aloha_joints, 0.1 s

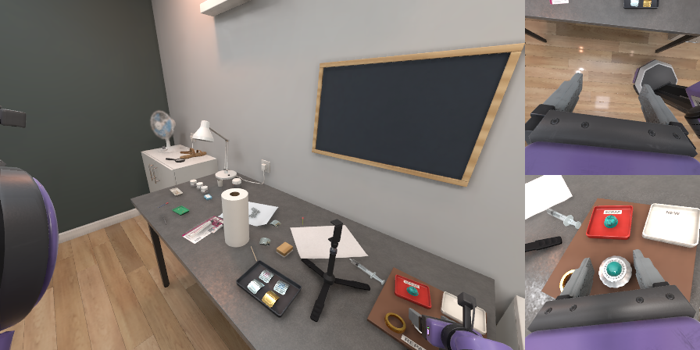R joints 83 74 78 112 -139 -52 -92, 609 -346 48, 80 -6 -60, -8 -100 0, 66. L joints 159 -15 -78 91 94 -131 120, 350 466 436, 32 -21 -92, -62 -78 -3, 94. Torso joints 624. Base. Camera 141 19 628, 91 19 -37, 21 -98 0
[2.776, -0.261, -1.355, 1.593, 1.633, -2.284, 2.087, 1.00, 1.455, 1.283, 1.363, 1.956, -2.423, -0.903, -1.607, 0.70, 0.624, 0.000, 0.000, 0.000]

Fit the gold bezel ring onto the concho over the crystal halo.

[2.776, -0.260, -1.355, 1.593, 1.633, -2.284, 2.087, 1.00, 1.522, 1.272, 1.360, 1.943, -2.214, -0.947, -1.761, 0.70, 0.624, 0.000, 0.000, 0.000]
